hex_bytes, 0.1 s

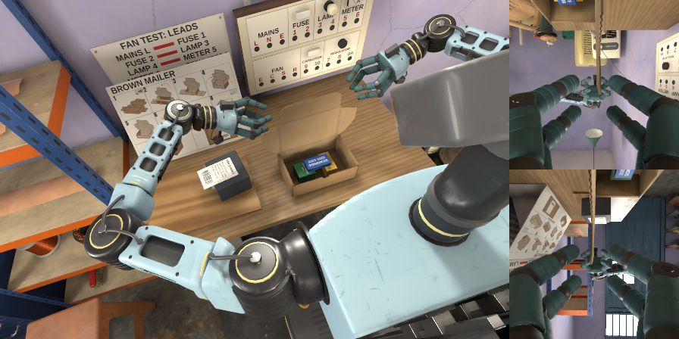R 219 523 612, -87 44 -24, 28 2 -96, 27, tips 19 -22 131, 19 22 131, -19 22 131, -19 -22 131. L -44 529 531, 89 37 26, -28 -2 96, 28, tips 19 22 131, 19 -22 131, -19 -22 131, -19 22 131. Base. Camera 1559, -10 82 56, 99 12 0

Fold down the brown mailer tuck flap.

800800800800800800C188008008008008008008008008008008008007FE7FC7FF800800800BFF800800800800800800800800800800800800800800800
